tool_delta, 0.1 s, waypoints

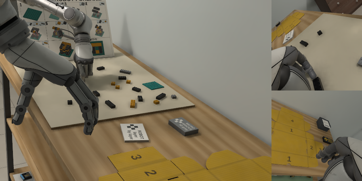R -117 318 599, 0 100 0, 100 0 -2, 104, tips 9 -10 133, 25 112 135, 7 113 135, -11 113 131. L -173 579 1431, 0 100 -2, -31 2 95, 26, tips 15 -20 122, 17 -79 124, 6 -47 80, -11 -44 71. Base. Camera 598, 3 39 92, 100 -8 0

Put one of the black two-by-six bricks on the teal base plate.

R500500500 L500500500500500500484t500497499i501507498m500500497r500500497 B500500500
